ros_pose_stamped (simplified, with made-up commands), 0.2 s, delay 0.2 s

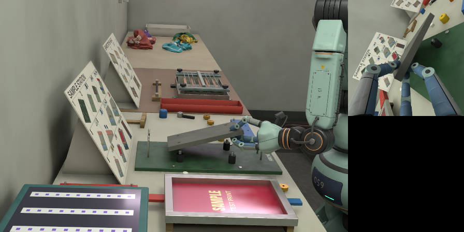R 393 -21 101, 52 -83 -19, -14 14 -98, 6, tips 0 -22 146, 5 3 145, -5 3 145. Base. Camera 1067 1098 561, -37 -88 -30, -93 37 5
pose: {position: {x: 0.3926, y: -0.0214, z: 0.1008}, orientation: {x: -0.230, y: 0.738, z: -0.613, w: 0.164}}
gripper: {position: 0.0064}
thumb: {thumb_x: 0.0000, thumb_y: -0.0217, thumb_z: 0.1465}
index: {index_x: 0.0047, index_y: 0.0035, index_z: 0.1455}
middle: {middle_x: -0.0053, middle_y: 0.0029, middle_z: 0.1453}
base: {forward: 0.0000, left: 0.0000, turn_left: 0.000}

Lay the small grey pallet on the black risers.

pose: {position: {x: 0.3886, y: -0.0156, z: 0.0871}, orientation: {x: -0.230, y: 0.760, z: -0.587, w: 0.158}}
gripper: {position: 0.0053}
thumb: {thumb_x: 0.0000, thumb_y: -0.0076, thumb_z: 0.1405}
index: {index_x: -0.0112, index_y: -0.0065, index_z: 0.1347}
middle: {middle_x: 0.0097, middle_y: -0.0059, middle_z: 0.1354}
base: {forward: 0.0002, left: 0.0002, turn_left: 0.000}
